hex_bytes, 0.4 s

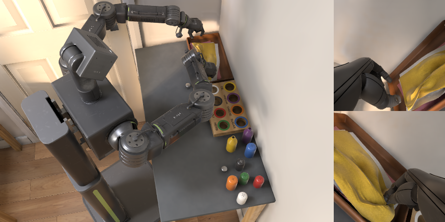R 112 1287 985, -8 99 8, 96 6 26, 0, tips 7 41 104, 17 33 102, 5 40 53, -9 36 47, -18 35 43. L 70 1194 1153, 7 98 16, -98 10 -19, 17, tips 12 -19 105, 13 -61 106, 5 -36 62, -8 -34 55, -18 -33 50. Base. Camera 1311, -5 85 52, 100 6 0

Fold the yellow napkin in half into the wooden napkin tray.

800800800800800800E648186DC81C7D592A8378007EF8448017E58538007F282D800800800800800800C8B800800800800800800800800800800800800800800800800800800
